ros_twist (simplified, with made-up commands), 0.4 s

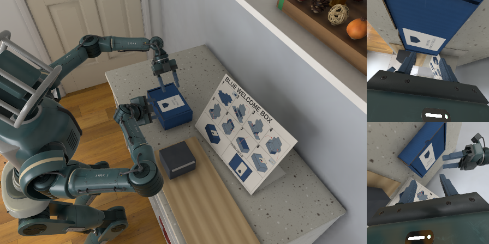R 470 12 183, 68 45 -58, 6 76 65, 59. L 598 143 142, 3 -66 -75, 100 1 3, 60. Base. Camera 240 -803 1093, 26 59 -77, 91 -41 0

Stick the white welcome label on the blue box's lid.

right_twist: {linear: {x: 0.000, y: 0.000, z: 0.000}, angular: {x: 0.00, y: 0.00, z: 0.00}}
right_gripper: {position: 0.060}
left_twist: {linear: {x: -0.001, y: 0.166, z: 0.084}, angular: {x: 0.00, y: 0.00, z: 0.00}}
left_gripper: {position: 0.060}
cmd_vel: {linear: {x: 0.000, y: 0.000}, angular: {z: 0.000}}
